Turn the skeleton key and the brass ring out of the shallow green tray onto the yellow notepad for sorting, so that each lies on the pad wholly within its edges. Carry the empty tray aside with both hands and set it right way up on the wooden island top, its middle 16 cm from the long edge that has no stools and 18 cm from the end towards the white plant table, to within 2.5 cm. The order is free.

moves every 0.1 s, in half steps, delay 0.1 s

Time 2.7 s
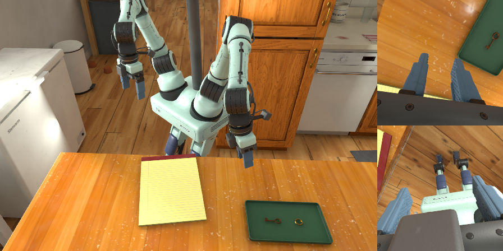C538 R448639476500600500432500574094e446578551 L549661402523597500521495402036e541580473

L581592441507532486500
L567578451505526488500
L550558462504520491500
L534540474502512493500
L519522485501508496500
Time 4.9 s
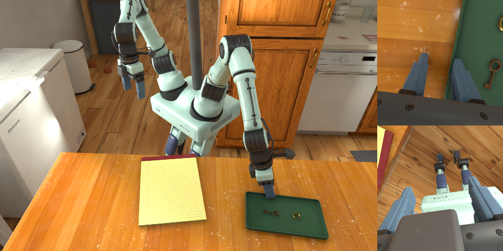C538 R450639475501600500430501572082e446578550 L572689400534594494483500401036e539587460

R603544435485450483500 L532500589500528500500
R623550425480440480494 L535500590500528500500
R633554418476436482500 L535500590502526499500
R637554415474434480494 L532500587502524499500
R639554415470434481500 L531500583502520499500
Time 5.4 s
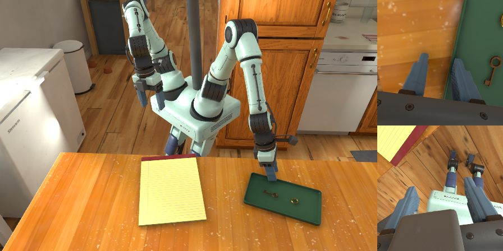C538 R471648462514599492411516542071e448581540 L579689418532594487464500407036e545580475

R639552415469434484495 L527500576500518500500
R637552415465436485500 L522500567501514502500
R637552415463436487494 L519498557501512502500
R637554415461438488500 L513492542500510500500
R638552413458438489494 L511482524
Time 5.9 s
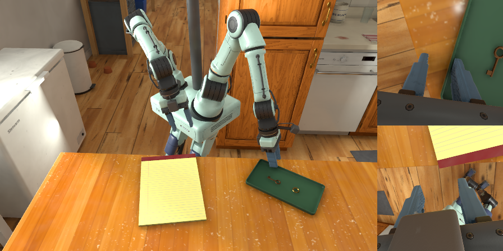C538 R499659444532593481405531492054e452590523 L584689433530594483452500412036e548576487

R636552414456440489500 L506466492499504496500
R634550414454442490494 L503456456496502493500
R631550417452446492500 L503454412492502488500
R628548420453450494494 L504458377491500482500
R622546423453452496500 L506470353488500478500
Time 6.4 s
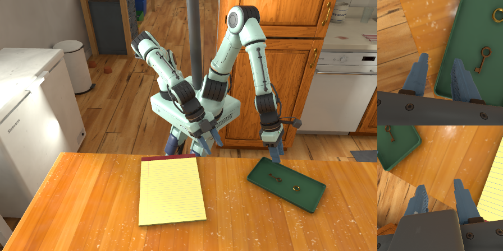C538 R528670427549583472421528445042e460606506 L586683430533593480449500414036e549575491

R615544428456456497500 L506482345487500476500
R603540435458462497500 L506496353486500479500
R586534444462468498500 L506508368487500481500
R565524458470476498500 L504516399490500484500
R546516469479484499500 L502518431493500489500
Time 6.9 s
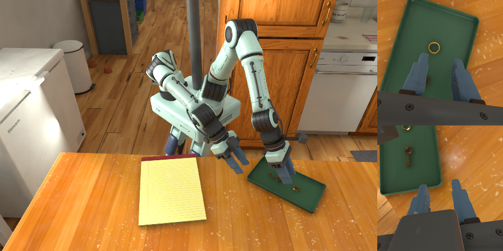C538 R551679413560572465443508418036e474627495 L587679401546585473449500414036e544581471

R524508483487492499500 L501512465
hold
L501502498
hold
hold
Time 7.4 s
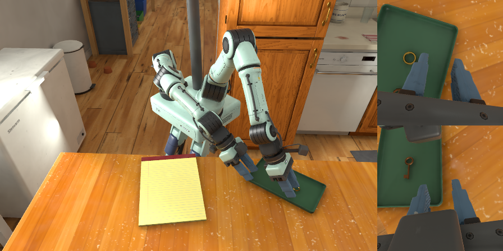C538 R557681409563568463450500414036e480633494 L587682392550582471449500414036e542585464

hold
R507506496500506500500 L504504491499506498500
R514510492500512500500 L505508480499510498500
R524518489500518500500 L510516468500516500500
R525524487500520500500 L511524466500518500500
R520528490500516500500 L509528473500516500500
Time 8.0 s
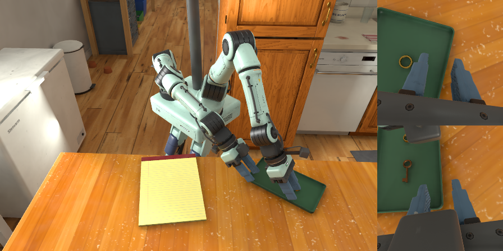C538 R559683408561568460445500416036e482633494 L588683389549581468445500416036e542587462

R511530495 L504530484
R503526497 L500526492
R500520500 L499520498
L499512498
hold
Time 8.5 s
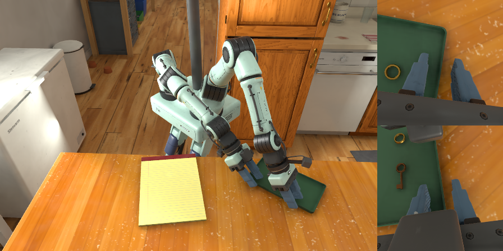C538 R561688407558568456439500420036e486635494 L589688385547581465440500420036e542590457

hold
R500504500
hold
hold
L500502500
R500502500501500502464 L500500500500500500464
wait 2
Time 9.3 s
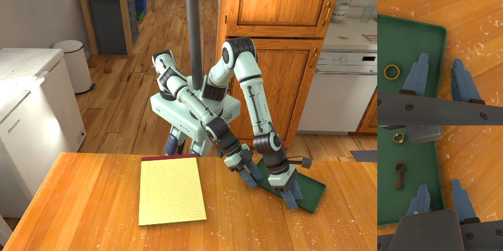C538 R561688407559568455439500421036e486635494 L589689386547581465440501420023e541590457

hold
R500500500 L500498500
R500494500 L499492498
R494486500 L493484498499502502500
R476472494497500503500 L475470492497502503500
R451464486495500503500 L451462488495500505500
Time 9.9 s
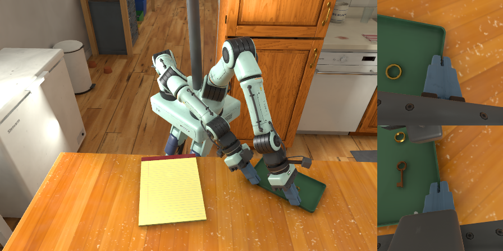C538 R561687407558568455439500421002e486635494 L589688385546581465439500420002e542590458

R415462477491500506500 L415458477491500506500
R388464470488502509500 L388462470488500509500
R371466467487502512500 L368466465487502512500
R364468466487502512500 L362468465487502512500
R362468465487502512500 L362468465487502512500
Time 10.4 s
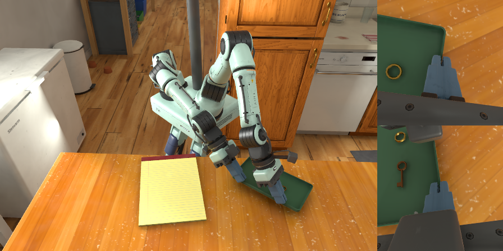C538 R544680402554568450439491421002e474628495 L572680380542581459439491421002e539586462

R362468465485502512500 L360468463485502512500
R363466467481502515500 L362466465481502515500
R364466471479502516500 L363464469480502518500
R367464476476502519500 L367462474477502521500
R368462480473502522500 L368460478473502522500
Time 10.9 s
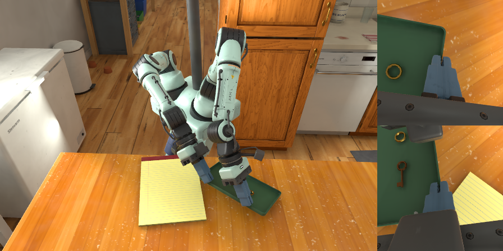C538 R516673395547566442440476424002e459623497 L543673373534579449440476424002e535584464

R369462484471502524500 L369460482471504524500
R369462484469502525500 L367462482469504525500
R370462485469504525500 L367462484470504527500
R370464485470504527500 L367464484470502527500
R372466487470504527500 L372466485470502527500
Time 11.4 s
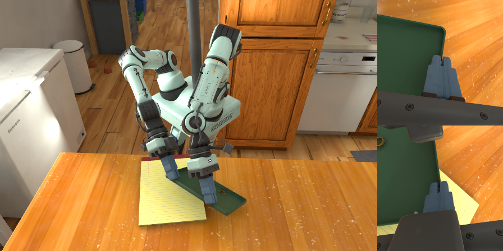C538 R488665391536559428445451432002e445617504 L515665368521571432445451432002e531583465

R381470489471502524500 L380470487471502524500
R404478491476502519500 L404476489477502521500
R430484492483502515500 L430484492483502515500
R462490496 L462490496490502509500
R483496498 L483496498
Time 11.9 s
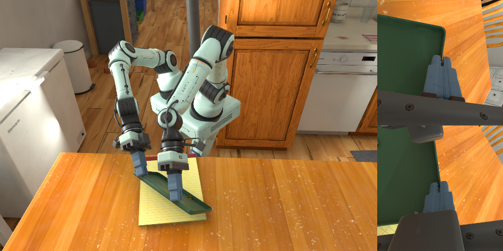C538 R465659389526549417454431445002e435615509 L492659366509559420454431444002e524584463

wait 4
R500500500
hold
L502500501
hold
hold
R500496500495498503500 L505496503497498503500
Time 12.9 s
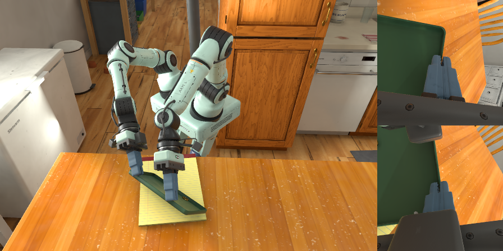C538 R463659388525548416455429446002e434615510 L490659366508557418455429446002e524585463

R501492502490496509500 L507492504490496509500
R503488503479492516500 L513486511481492515500
R505484505471490522500 L517482516473488522500
R506482507464486526500 L520480520466486526500
R506482509460486529500e529464507 L519480524460486529500
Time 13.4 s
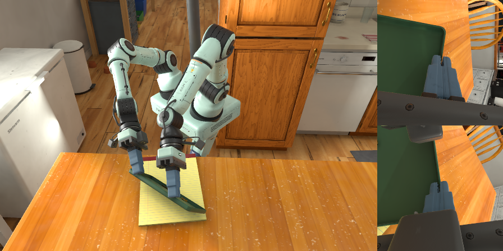C538 R464657389526540412464419453002e434613511 L492657367508548413464420452002e525584465

R505486509458486530500e534468503 L519484526458484530500
R506488513458486530500e533474499 L518488528456484528500
R507492517458488528500e526484497 L519492530456486528500
R511496524457490526500 L520494536455490527500
R517498533457494526500 L524496541457492526500
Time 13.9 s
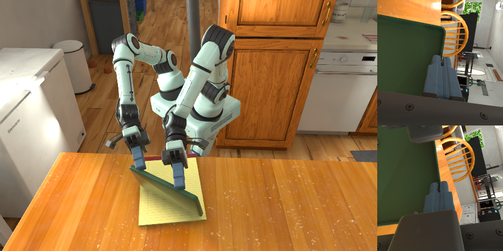C538 R466654391530518406486404477002e439608512 L496654373510522403486404477002e525584464

R522500542459496524500 L527500545457496524500
R525502545459500524500 L527500547459498524500
R526502549459500524500 L528502548459500524500
R525506547459500524500 L527504547459500524500
R522506544462500521500 L527506545462500521500
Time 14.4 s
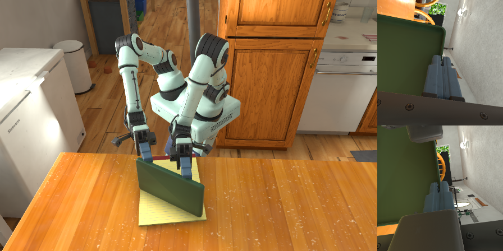C538 R471654400531494405504400507002e443607510 L501654383511494401504400507002e520588458

R518508535469500517500 L520506536469500517500
R513506525478500512500 L515504525476500513500
R508504514488500508500 L508502514
hold
R501500502498500501500
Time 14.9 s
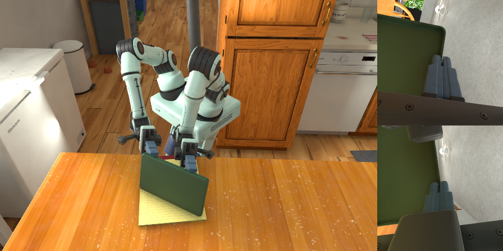C538 R474656406532481407514404525002e444610508 L504655389512477404514404525002e514596451

hold
L500500500
hold
R497500497 L499498496
R495498491502500499500 L495496491502500499500
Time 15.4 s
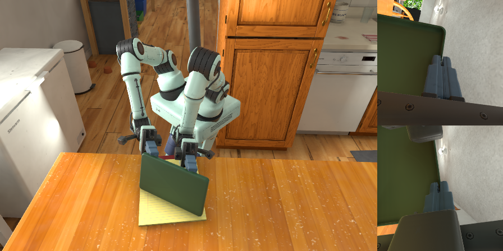C538 R474656406532480407514404525002e444610508 L505655389512476404514404525002e514596451

R489494482505500497500 L491494482503500497500
R484490473509500495500 L484490473507500496500
R475486469512502492500 L476486465512502492500
R465482470518506489500 L465482464520504490500
R454482481527512484500 L449482470529510484500
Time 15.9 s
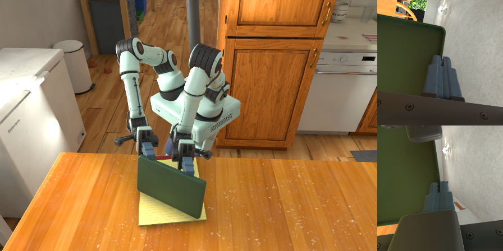C538 R471654402531484406511403520002e444610508 L502654384511481403511403520002e515594452

R441482497535516478500 L433482481535516478500
R429484513544522472500 L416486489542520472500
R421486521547524467500 L406488496547524467500
R416490527548526464500 L399492500548526464500
R414496527548526462500 L395498503548526462500
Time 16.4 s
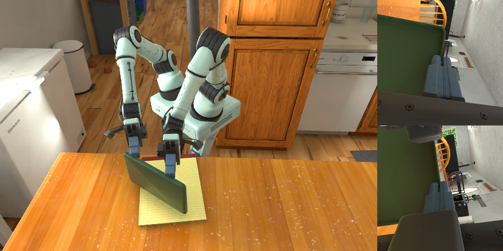C538 R458651402518506402494400492002e441601516 L486651381498508400494400493002e521586462

R411502530545526461500 L393504504545526461500
R409508531545526459500 L390510507545526459500
R407514533542528457500 L387516510542526457500
R408520535542528456500 L385522512542526456500
R409528537539528454500 L384528515539528454500
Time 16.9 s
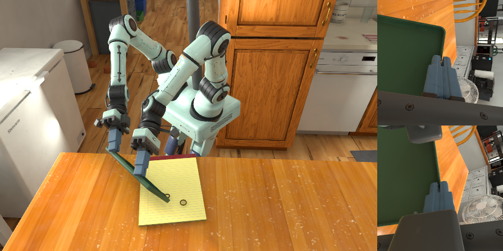C538 R440652408506535406462414466002e436594527 L463652382488541410462414466002e521582467

R411534539535528453500 L384534517537530453500
R415540539531532454500 L384540517533534454500
R423544537528536457500 L388544514528538457500
R431548537524540458500 L390550513524542458500
R439552535520542459500 L392554515520544459500
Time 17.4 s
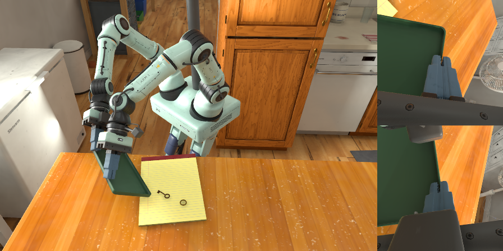C538 R422659416501555416429441461002e427596533 L439660385487565425429441461002e507588463

R443556536516544460500 L393556517516546460500
R446558537514546461500 L394558520514546461500
R450558538512546460500 L395560524512546460500
R452560538509546458500 L398560528507546459500
R457560539505546457500 L401562531505546457500
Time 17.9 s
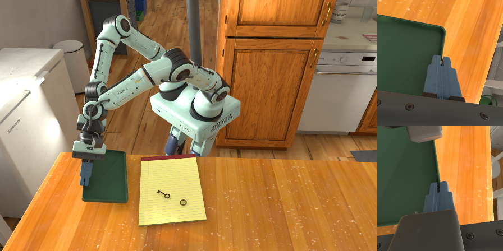C538 R411671423492564424407469483002e428595532 L417671389486577438407469483002e491601457

R459562538503546458500 L404562534501546458500
R466558534500542463500 L414560536498542463500
R472552528500534469500 L430554531498536469500
R480544520500524477500 L452546523496526478500
R489536511500514485500 L472536512496516486500
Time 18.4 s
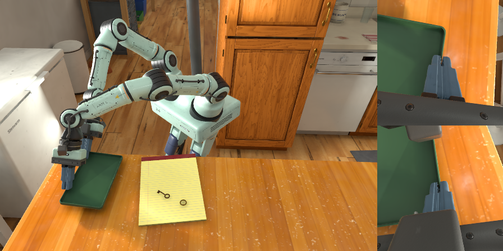C538 R403683431488568428401495512002e425598532 L399684395490582443401496512002e474620458

R495528503 L487528506
R498520501 L496518501
R500512500 L500510500
hold
L500502500
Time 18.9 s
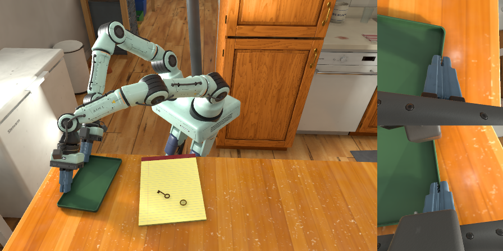C538 R402688431488568428401500516002e422601531 L397688397490582443401500516002e470626459

hold
hold
hold
R500500500498502501514 L500500500500500500514
R500498500 L500496500
R500488500 L500488500
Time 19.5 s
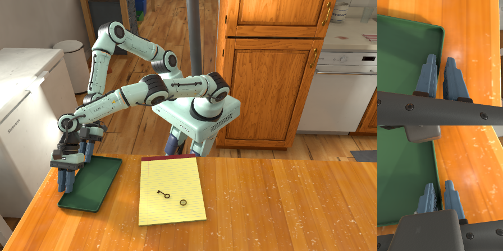C538 R402688431488568428401500517016e422601531 L397689397490582443401500516016e470626459

R500474500500500500512 L500474500498500501512
R503446505 L503448503
R507424511500500500509 L508424508500500500509
R512410522 L518410514500500500500
R514412529 L526412520e536440503
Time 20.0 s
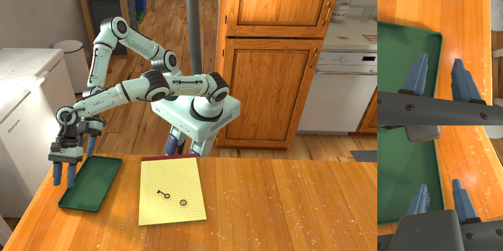C538 R403679432488568428401500517037e425597533 L397680397490581443401500516037e471622460

R517428531 L529430521e537442500
R514450529 L526450520
R509472518 L516472514
hold
hold
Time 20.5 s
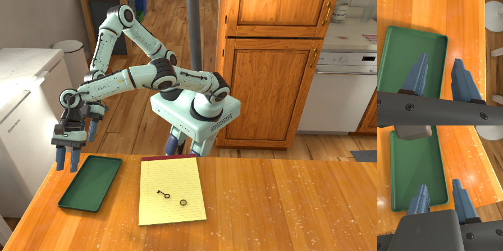C538 R405667438487568428401500517037e431588542 L402667401490581443401500516037e478611460

hold
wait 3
L498500499
hold
hold
hold
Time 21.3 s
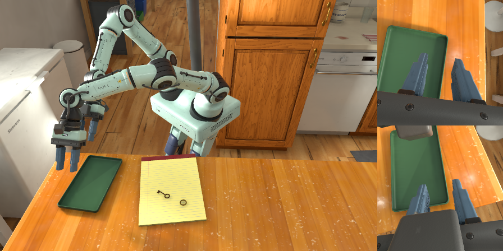C538 R405667438488568428401500517037e431588542 L402667401490581443401500516037e478611460

hold
hold
hold
hold
hold
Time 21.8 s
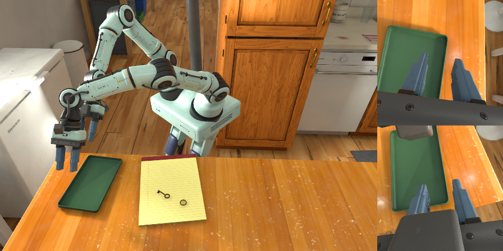C538 R405667438488568428401500517037e431588542 L402667401490581443401500516037e477611460

hold
hold
hold
hold
hold
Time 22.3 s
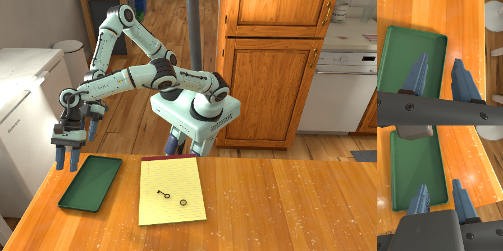C538 R405667438488568428401500517037e431588542 L402667401490581443401500516037e477611460

done
